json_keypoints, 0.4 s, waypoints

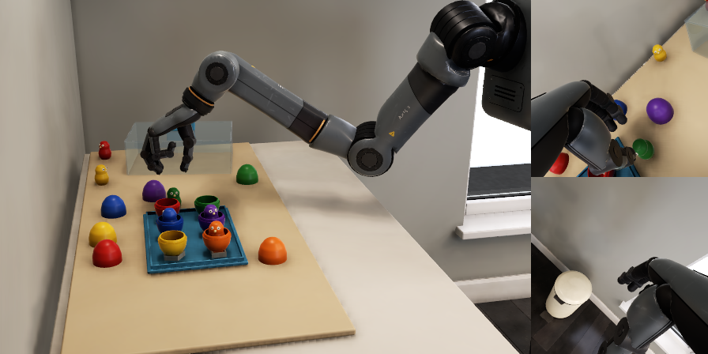R 428 -183 991, 0 0 -100, 100 0 0, 96, tips 17 -13 122, 29 106 123, 6 107 125, -18 107 121. L 343 711 927, -1 0 -100, -34 -94 1, 33, tips 17 -22 124, 26 -72 125, 6 -72 124, -13 -40 67. Base. Camera -968 1015 1386, 88 -34 -34, -36 -93 -1
{"right": {"points": [428.2, -182.9, 1110.8, 370.1, -182.8, 990.8, 486.1, -182.8, 990.7], "thumb": [16.9, -12.7, 121.9], "index": [29.1, 106.0, 123.5], "middle": [5.6, 107.0, 124.6], "ring": [-18.0, 106.8, 121.1]}, "left": {"points": [344.6, 711.2, 1046.9, 334.1, 685.8, 927.1, 352.4, 736.0, 926.7], "thumb": [16.8, -21.9, 123.6], "index": [25.8, -71.7, 124.9], "middle": [5.6, -71.8, 124.5], "ring": [-13.1, -40.1, 66.7]}, "base": [0.0, 0.0, 0.000]}

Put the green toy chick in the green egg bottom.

{"right": {"points": [428.0, -182.9, 1110.8, 370.0, -182.8, 990.8, 486.0, -182.8, 990.8], "thumb": [16.8, -12.7, 121.9], "index": [29.1, 105.9, 123.5]}, "left": {"points": [341.9, 711.7, 992.5, 331.5, 686.4, 872.6, 349.7, 736.5, 872.3], "thumb": [16.9, -21.9, 123.6], "index": [26.3, -72.2, 124.9], "middle": [5.6, -70.9, 124.4], "ring": [-13.3, -40.1, 66.8]}}
